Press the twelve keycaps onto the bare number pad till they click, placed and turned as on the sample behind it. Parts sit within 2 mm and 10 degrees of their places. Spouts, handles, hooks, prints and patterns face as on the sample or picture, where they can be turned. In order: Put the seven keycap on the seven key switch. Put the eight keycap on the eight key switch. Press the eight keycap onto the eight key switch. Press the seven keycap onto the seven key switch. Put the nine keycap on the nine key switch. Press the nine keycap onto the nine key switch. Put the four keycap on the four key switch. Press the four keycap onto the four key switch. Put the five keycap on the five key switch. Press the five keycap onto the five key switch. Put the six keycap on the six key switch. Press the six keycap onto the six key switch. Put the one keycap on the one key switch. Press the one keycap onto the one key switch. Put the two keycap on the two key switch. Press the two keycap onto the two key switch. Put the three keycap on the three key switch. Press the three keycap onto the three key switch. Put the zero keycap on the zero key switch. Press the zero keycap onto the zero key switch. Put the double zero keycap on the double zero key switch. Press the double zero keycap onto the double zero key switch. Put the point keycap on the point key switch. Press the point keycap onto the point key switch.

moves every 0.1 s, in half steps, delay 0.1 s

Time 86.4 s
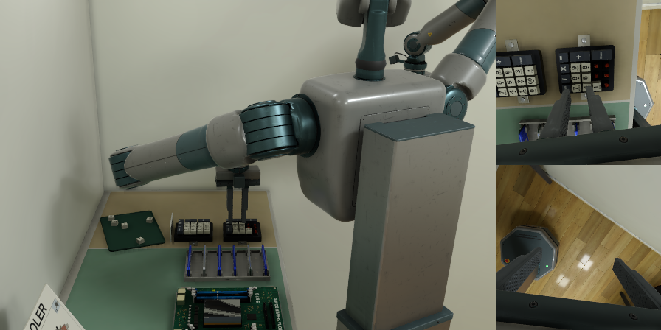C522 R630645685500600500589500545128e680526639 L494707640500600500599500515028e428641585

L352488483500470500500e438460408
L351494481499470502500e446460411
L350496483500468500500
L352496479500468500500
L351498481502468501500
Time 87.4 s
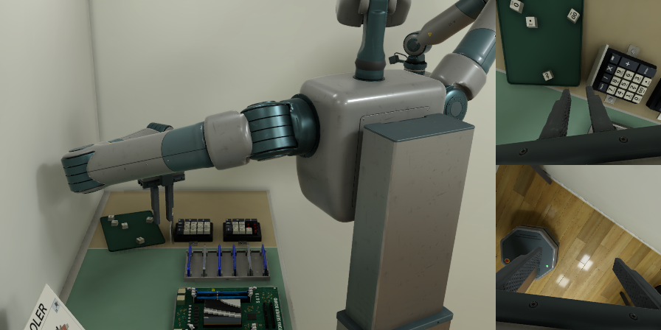C522 R629645685500600500589500546128e680526639 L438705633500600500585500553028e411629553

L426558488500472500500
L454556493501476503500e504516495
L479540497501482503500
hold
hold
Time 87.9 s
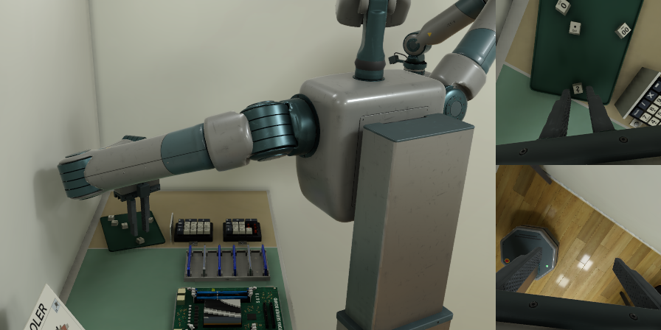C522 R629645685500600500589500546128e680526639 L423714632501600500574500567028e411631549

hold
hold
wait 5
L503512499
L503524499
L503530499
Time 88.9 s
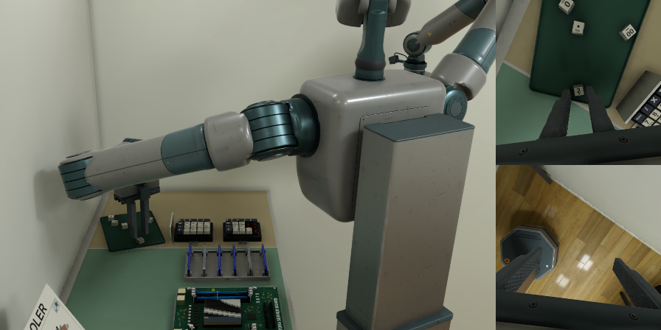C522 R629645685500600500589500546128e680526639 L423716632500600500573500569028e411631549

L501526498
L501516498
L501510498
hold
hold
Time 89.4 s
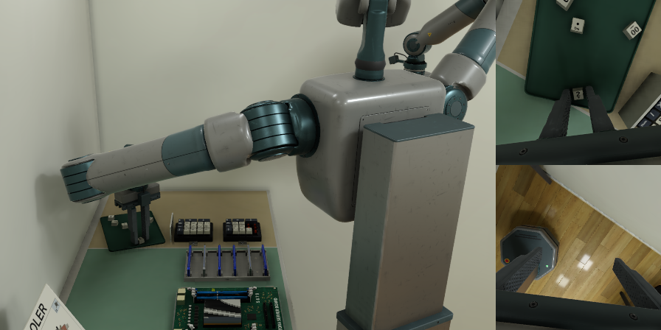C522 R629645685500600500589500546128e680526639 L423720632500600500573500569028e412633549

hold
L501498498500500500487
hold
hold
hold
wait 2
